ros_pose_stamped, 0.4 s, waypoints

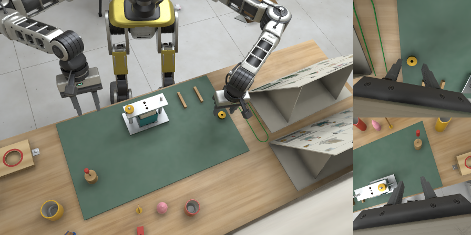R 518 -199 181, 35 9 -93, 20 -98 -2, 44. L 489 256 49, -2 -1 -100, 8 -100 1, 52. Base. Camera 949 -64 959, -44 14 -89, 12 99 10
right_pose: {position: {x: 0.5175, y: -0.1992, z: 0.1810}, orientation: {x: -0.978, y: -0.095, z: -0.182, w: 0.027}}
right_gripper: {position: 0.0435}
left_pose: {position: {x: 0.4893, y: 0.2558, z: 0.0487}, orientation: {x: 0.999, y: 0.039, z: -0.009, w: 0.004}}
left_gripper: {position: 0.0519}
base: {forward: 0.0000, left: 0.0000, turn_left: 0.000}

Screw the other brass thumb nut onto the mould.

right_pose: {position: {x: 0.5238, y: -0.2398, z: 0.1885}, orientation: {x: -0.875, y: -0.410, z: -0.230, w: 0.113}}
left_pose: {position: {x: 0.4893, y: 0.2559, z: 0.0488}, orientation: {x: 0.999, y: 0.039, z: -0.008, w: 0.004}}
base: {forward: 0.0000, left: 0.0001, turn_left: 0.000}
